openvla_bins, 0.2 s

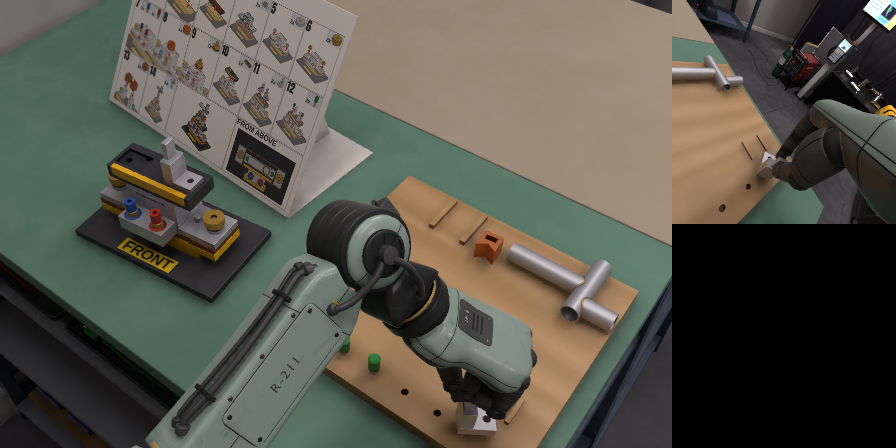R 146 176 828, 1 69 73, 98 12 -13, 0, tips 19 43 148, 22 64 150, 8 53 77, -14 50 68. Base. Camera 819, -1 -69 -73

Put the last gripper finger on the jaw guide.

120 116 125 127 118 119 0 128 128 128 128 128 128 128 128 128 128 128 128 128 128 128
